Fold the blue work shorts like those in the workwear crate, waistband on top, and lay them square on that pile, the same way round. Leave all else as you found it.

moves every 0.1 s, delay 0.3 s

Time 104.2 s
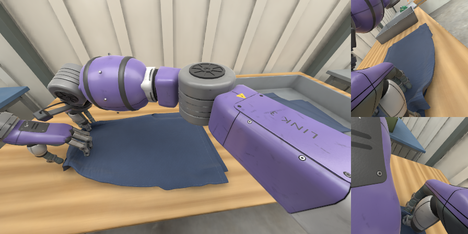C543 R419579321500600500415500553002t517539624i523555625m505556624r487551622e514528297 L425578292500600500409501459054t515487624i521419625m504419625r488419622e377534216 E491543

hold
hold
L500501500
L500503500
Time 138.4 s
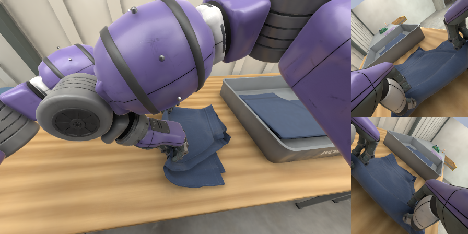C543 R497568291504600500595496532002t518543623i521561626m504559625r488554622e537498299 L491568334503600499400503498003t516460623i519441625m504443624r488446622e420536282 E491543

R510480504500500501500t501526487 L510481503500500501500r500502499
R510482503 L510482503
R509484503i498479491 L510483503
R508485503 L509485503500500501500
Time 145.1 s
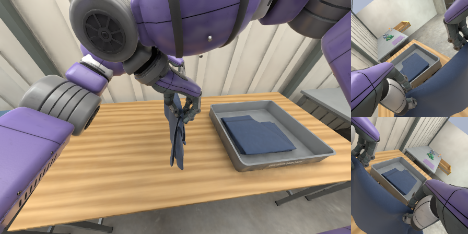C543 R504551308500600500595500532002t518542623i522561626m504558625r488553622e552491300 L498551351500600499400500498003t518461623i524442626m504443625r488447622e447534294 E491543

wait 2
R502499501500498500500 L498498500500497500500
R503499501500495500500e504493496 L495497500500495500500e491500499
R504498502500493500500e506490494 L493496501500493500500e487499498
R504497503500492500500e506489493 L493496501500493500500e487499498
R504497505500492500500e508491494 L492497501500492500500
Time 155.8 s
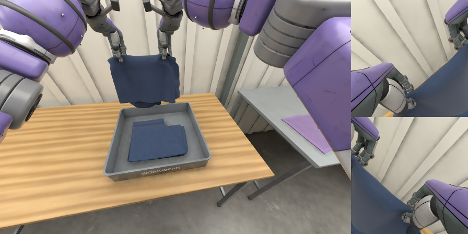C543 R489536382500600500466500594001t521543623i522561626m504556625r488552622e547503305 L446536375501600500504500400003t516461623i524443625m504443625r488447622e426525289 E491543

hold
hold
hold
hold
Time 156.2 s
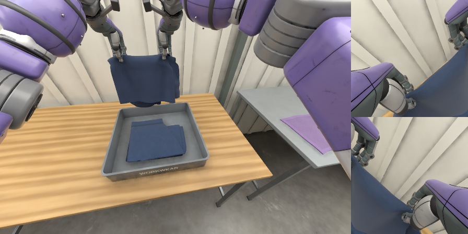C543 R489536382500600500466500594001t521543623i522561626m504556625r488552622e548503305 L446536375501600500504500400003t516461623i524443625m504443625r488447622e426525289 E491543

hold
hold
hold
hold
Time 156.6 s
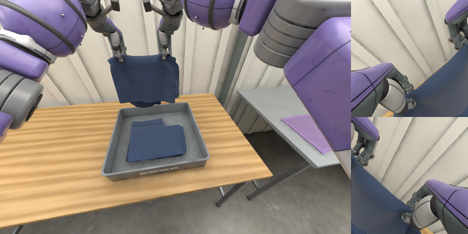C543 R489536382500600500466500594001t521543623i522561626m504556625r488552622e548503305 L446536375501600500504500400003t516461623i524443625m504443625r488447622e426525289 E491543

hold
hold
hold
hold
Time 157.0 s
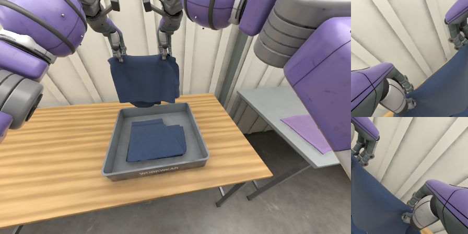C543 R489536382500600500466500594001t521543623i522561626m504556625r488552622e548503305 L446536375501600500504500400003t516461623i524443625m504443625r488447622e426525289 E491543

hold
hold
hold
hold
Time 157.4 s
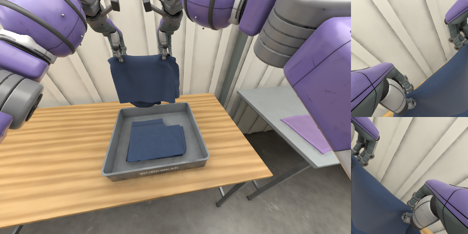C543 R489536382500600500466500594001t521543623i522561626m504556625r488552622e548503305 L446536375501600500504500400003t516461623i524443625m504443625r488447622e426525289 E491543

hold
R500500500 L500500500
R500506500e501506502 L500506500e502508502
R500515501499500500500e502516505 L500515501499500500500e503520505
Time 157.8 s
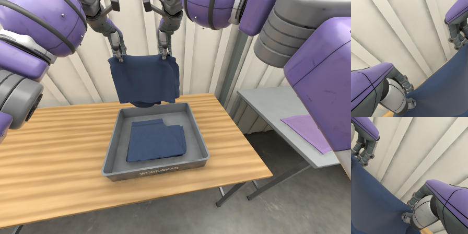C543 R489536382500600500466500594001t521543623i522561626m504556625r488552622e548503305 L446536375501600500504500400003t516461623i524443625m504443625r488447622e426525289 E491543

R500524502e504526508 L500524502e503532508
R500530501e506531509 L500529501499500500500e502538509
R500525500500500500500e508529508 L500525500e501537507
R501521499e506526506 L501521498e501532506
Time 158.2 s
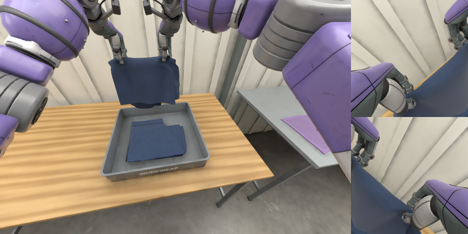C543 R489538381500600499466501594001t521543623i522561626m504556625r488552622e548503305 L446538374501600499504499400003t516461623i524443625m504443625r488447622e427526289 E491543

R500520499e505524505 L500520499e502529506
R500517499e505522504 L500517500e502526505
R500518499e504523504 L500518500e502526505
R501518499501500500500e504524504 L500517499e503527505
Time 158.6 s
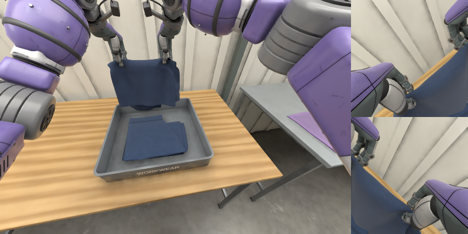C543 R489539378500600499466501594001t521543623i522561626m504556625r488552622e551506305 L447539371501600498504498400003t516461623i524443625m504443625r488447622e428532289 E491543

R500517499e503524504 L500516499501500500500e504527505
R500510499e502520503 L500510499e505521505
Re500510502 L500503499e505510504
R500499499 L500499499
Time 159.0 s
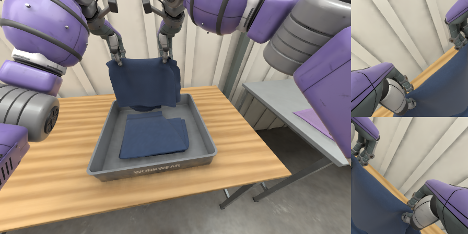C543 R490536375500600500466500594001t521543623i522561626m504556625r488552622e554505304 L447536368501600499504499400003t516461623i524443625m504443625r488447622e429532288 E491543

R500498500
hold
hold
hold
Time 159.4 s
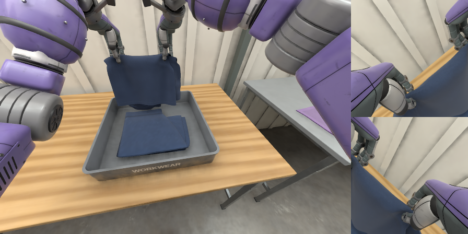C543 R490534373500600500466500594001t521543623i522561626m504556625r488552622e554506304 L447533367501600500504500400003t516461623i524443625m504443625r488447622e431533288 E491543

hold
hold
hold
hold
hold
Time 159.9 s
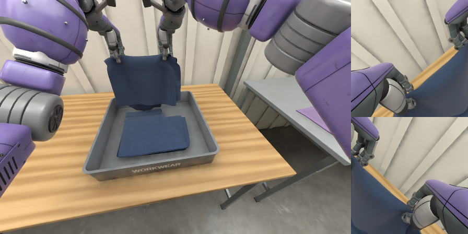C543 R490534374500600500466500594001t521543623i522561626m504556625r488552622e554506304 L447534367501600499504499400003t516461623i524443625m504443625r488447622e431533288 E491543

R500500502502500500500 L500500502501500501500
R500501504503500500500 L500500504503500501500e496500499
R500501507504500501500 L500501507504500501500e494500498
R499501508504500501500 L499501508504500500500e494499498
R499501509504499501500 L499501509505500500500
R499502510505499500500 L499501510505500501500
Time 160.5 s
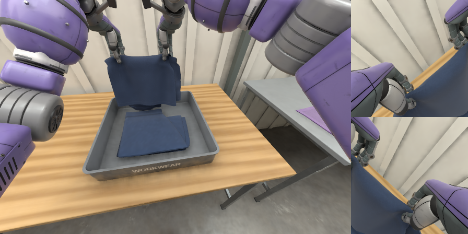C543 R490534374500600502466498594001t521543623i522561626m504556625r488552622e554506304 L447534368500600501504501400003t516461623i524443625m504443625r488447622e431533288 E491543

R500502510506500500500 L499502510505500501500
R499502509505500501500 L500501509505500501500
R499501509505500501500 L499501509506499501500
R499501509505500501500 L499501509505499501500
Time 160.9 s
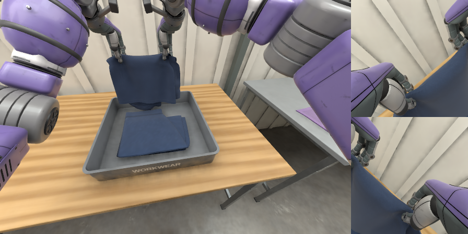C543 R490535378499600507465493594001t521543623i522561626m504556625r488552622e554507304 L447535371499600507504507400003t516461623i524443625m504443625r488447622e429534288 E491543

R499501508504500500500 L499502507504500501500
R500501506503500500500 L500501506503500501500
L500500503502500500500
hold
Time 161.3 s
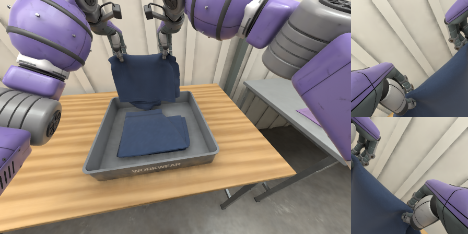C543 R489535383498599515466485593000t521543623i522561626m504556625r488552622e554508304 L446535376497599515505515401003t516461623i524443626m504442625r488447622e430535288 E491543

hold
L500500500
R500502497 L500502497501500500500
R501505494501500501500 L501505494
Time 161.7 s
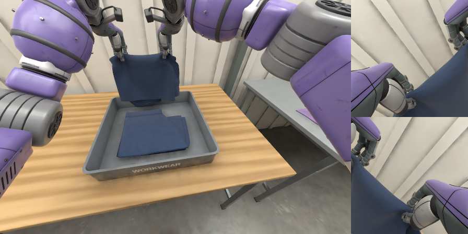C543 R489536384498598518466482592000t521543623i522561626m504556625r488552622e554509305 L446536377497598517504517402003t516461623i524443626m504442625r488447622e430536288 E491543

R502507491 L501506491
R502507490 L501507490501500500500
R502508490501500500500 L501508490
R501509489 L501510489
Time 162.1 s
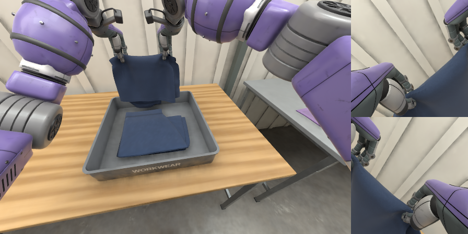C543 R489537383497598518466482592000t521543623i522561626m504556625r488552622e556509305 L447536376497598518504518402003t516461623i524443626m504442625r488447622e429538287 E491543

R502510488 L502510488501500500500
R502511487501500500500 L502510487
R502511487 L502511487
R502511486 L502512486500500500500
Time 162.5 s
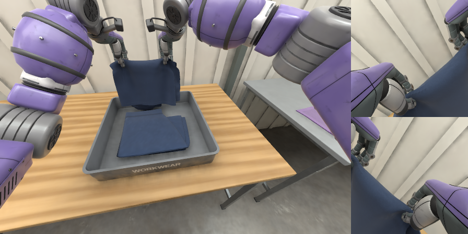C543 R490540379497598520466480592000t521543623i522561626m504556625r488552622e561511304 L447540372497598519504519402003t516461623i524443626m504442625r488447622e426544285 E491543

R502513486 L502513486
R502514486500500500500 L502513486501500500500
R502514486501500500500 L503513486
R502513485 L502513485
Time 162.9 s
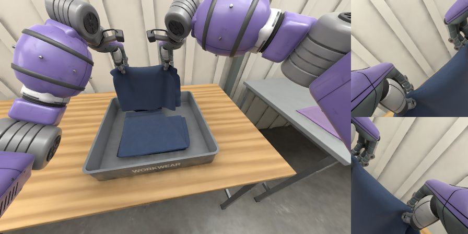C543 R491545374497598521466479592000t521543623i522561626m504556625r488552622e566512304 L448545367497598520504521402003t516461623i524443626m504442625r488447622e423550282 E491543

R502513486 L502513486500500501500
R502512487 L502513487
R502512487 L502513487500500500500
R502512487 L502512487
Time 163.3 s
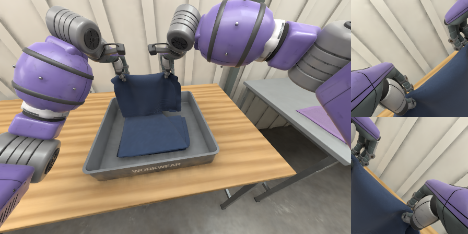C543 R492550368497598522466478592000t521544623i522561626m504556625r488552622e571515303 L449550361497598522504522402003t516461623i524443626m504442625r488447622e421557278 E491543

R502512488501500500500 L502511488501500500500
R502510490 L502510489
R502509490 L501509490
R501509491 L501508491
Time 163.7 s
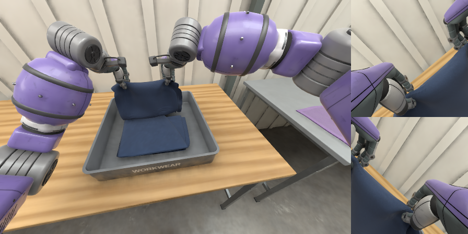C543 R492555362497598522466478592000t521544623i522561626m504556625r488552622e574517303 L450556356497598522504522403003t516461623i524443626m504442625r488447622e419562275 E491543

R501508492 L501507493
R501506494 L501507494
R501504496
L500501498
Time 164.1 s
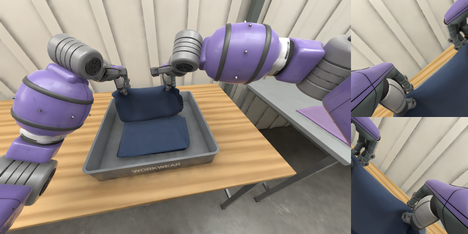C543 R493560358497597523466477591000t521544623i522561626m504556625r488552622e576519302 L450559352496597523504523403003t516461623i524443626m504442625r488447622e417566271 E491543

hold
L500500500
hold
hold
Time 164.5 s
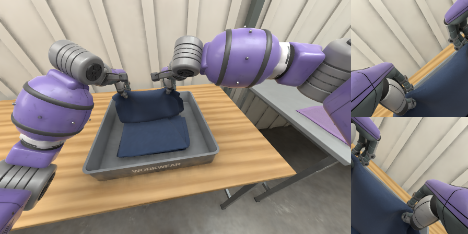C543 R493562357497597523466477591000t521544623i522561626m504556625r488552622e577520302 L451561350496597523504523403003t516461623i524443626m504442625r488447622e417568270 E491543

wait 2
R500502497 L500502497
R501505494 L501506494
R501508492 L501508492
R502509491 L501509491
R502511490 L501510490501500500500
R502511489501500500500 L501511489
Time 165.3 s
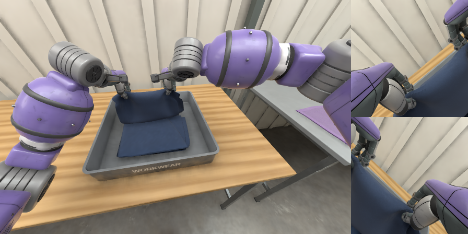C543 R494562355497597523466477591000t521544623i522561626m504556625r488552622e577520302 L451562349496597523504523403003t516461623i524443626m504442625r488447622e416569269 E491543

R501511488 L502511488
R502512487 L502512487
R502513486 L502514486
R502514485 L502514486e493508486
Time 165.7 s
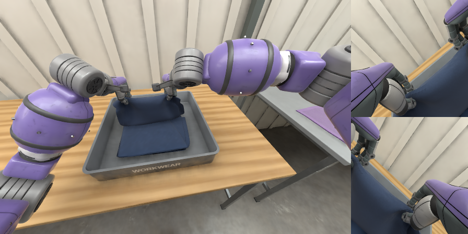C543 R494567352497597523466477591000t521544623i522561626m504556625r488552622e579522301 L451566345496597523504524403003t516461623i524443626m504442625r488447622e415572265 E491543

R502514485 L502514485501500500500
R502515485 L502514484
R502515484500499500500 L502515484
R502515484 L502515485
